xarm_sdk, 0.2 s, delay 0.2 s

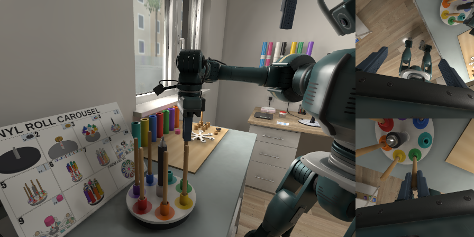R 504 -132 220, 0 1 -100, -19 -98 -1, 11. L 401 115 503, 0 0 -100, 0 -100 0, 110. Base. Camera 699 343 426, -31 -91 -29, -95 32 4
right.set_servo_cartesian([504.1, -132.2, 220.4, -179.6, 0.1, -11.0])
right.set_gripper_position(84)
left.set_servo_cartesian([400.5, 114.8, 502.7, 180.0, 0.0, 0.1])
left.set_gripper_position(850)
base.move(0.0, 0.0, 0.0)

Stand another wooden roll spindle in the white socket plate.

right.set_servo_cartesian([505.0, -133.3, 189.5, -179.6, 0.1, -11.0])
right.set_gripper_position(0)
left.set_servo_cartesian([400.6, 114.5, 502.7, 180.0, 0.0, 0.1])
base.move(-0.1, 0.1, 0.0)
